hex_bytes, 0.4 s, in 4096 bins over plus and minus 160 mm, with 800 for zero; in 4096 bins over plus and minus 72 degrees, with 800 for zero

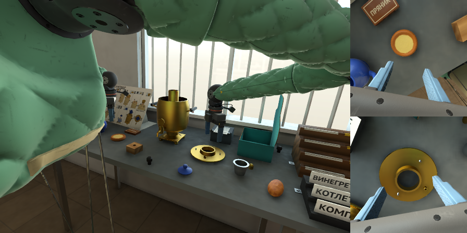R 198 332 808, 0 100 -1, 38 -1 -92, 92. L -345 296 941, 1 100 -1, 24 -1 -97, 59. Base. Camera 437, 1 28 96, 100 -3 0

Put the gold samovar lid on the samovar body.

7227BF95280080080029C7FA7FE800800800800759800800800
